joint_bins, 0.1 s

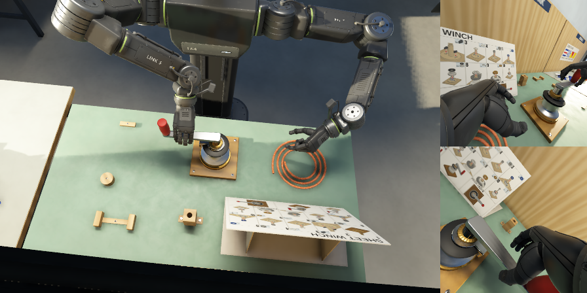R joints 130 19 -125 132 67 -63 111, 416 -39 961, 0 -7 -100, 99 10 -1, 46, tips 13 10 104, 18 68 106, 4 69 105, -11 69 102, -24 71 92. L joints 103 97 -119 112 148 -44 -16, 398 292 950, -21 -80 -57, -97 26 -1, 25, tips 13 -13 105, 13 -65 106, 6 -37 62, -8 -34 55, -18 -33 50. Torso joints 672. Camera 840 64 1819, -41 0 -91, -9 100 4

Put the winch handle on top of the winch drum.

130 122 135 125 136 125 128 147 128 128 128 128 128 128 128 128 128 128 128 128 128 128 128 128 128 128 128 128 128 128 81 128 128 128 128 128 128 128 128 128 128 128 128 128 128 128 128
